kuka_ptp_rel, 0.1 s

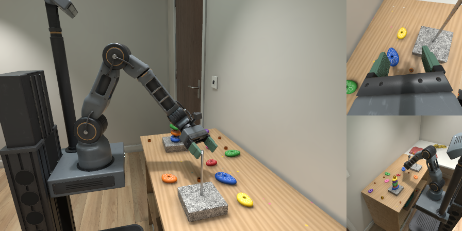R joints 11 19 124 -99 44 -45, 491 -213 938, 38 -77 -51, -89 -46 3, 76. Torso joints 435. Base. Camera 214 -891 1294, 21 93 -29, 97 -23 -2

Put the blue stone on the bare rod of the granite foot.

PTP_REL {A1 -0.02, A2 3.49, A3 -2.68, A4 -1.66, A5 -1.58, A6 1.39}
